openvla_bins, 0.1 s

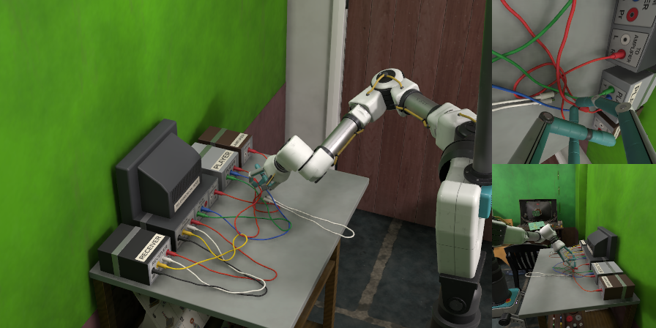R 43 67 2383, -32 34 89, -41 -89 19, 33, tips 0 53 154, 8 5 200, -5 3 199. Base. Camera 1454, -1 -83 -56

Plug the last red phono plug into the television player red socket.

123 129 126 128 117 121 44 128 128 128 128 128 128 128 128 128 128 128 128
